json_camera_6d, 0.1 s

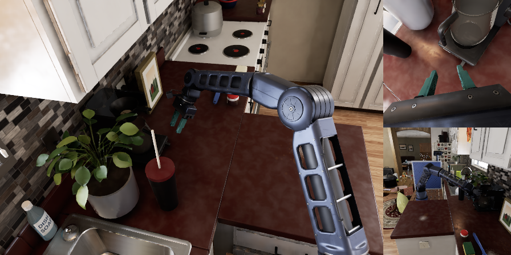R -68 -3 1233, -39 85 36, -49 -52 70, 48. Camera 967, -9 -73 -67
{"arm": {"position": [-0.068, -0.003, 1.233], "rotation": [-0.780, -0.095, -0.619, -0.490, -0.522, 0.698], "gripper": 0.048}}

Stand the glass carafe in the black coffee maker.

{"arm": {"position": [-0.052, -0.018, 1.234], "rotation": [-0.780, -0.094, -0.619, -0.491, -0.520, 0.699], "gripper": 0.048}}
